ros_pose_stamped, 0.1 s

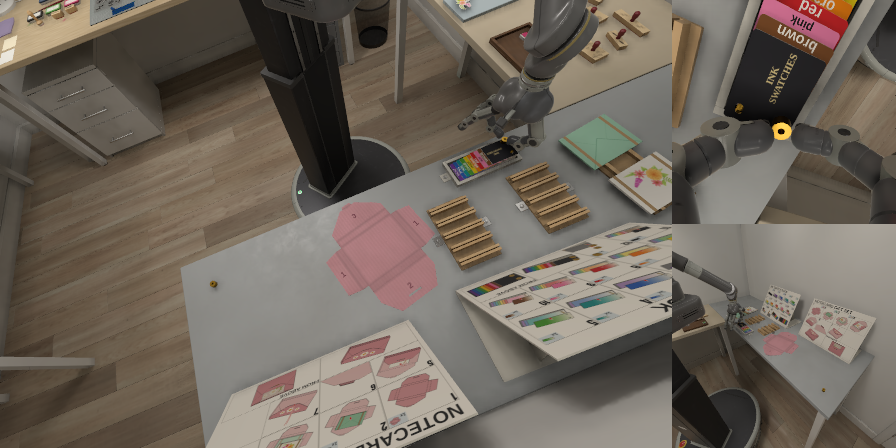R 534 43 841, 0 0 -100, -98 22 0, 12, tips 0 -20 158, 30 104 171, 0 16 160, -30 105 171. Base. Camera 562 -574 1516, -35 26 -90, 81 57 -16
pose: {position: {x: 0.5340, y: 0.0427, z: 0.8411}, orientation: {x: -0.626, y: 0.780, z: 0.002, w: 0.001}}
gripper: {position: 0.0120}
thumb: {thumb_x: 0.0000, thumb_y: -0.0197, thumb_z: 0.1585}
index: {index_x: 0.0303, index_y: 0.1039, index_z: 0.1715}
middle: {middle_x: 0.0000, middle_y: 0.0156, middle_z: 0.1603}
ring: {ring_x: -0.0303, ring_y: 0.1046, ring_z: 0.1711}
base: {forward: 0.0000, left: 0.0000, turn_left: 0.000}

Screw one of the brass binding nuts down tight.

pose: {position: {x: 0.5340, y: 0.0429, z: 0.8410}, orientation: {x: -0.774, y: 0.633, z: 0.005, w: 0.003}}
gripper: {position: 0.0147}
thumb: {thumb_x: 0.0000, thumb_y: -0.0203, thumb_z: 0.1584}
index: {index_x: 0.0303, index_y: 0.1149, index_z: 0.1645}
middle: {middle_x: 0.0000, middle_y: 0.0176, middle_z: 0.1602}
ring: {ring_x: -0.0303, ring_y: 0.1146, ring_z: 0.1652}
base: {forward: 0.0002, left: 0.0000, turn_left: 0.000}
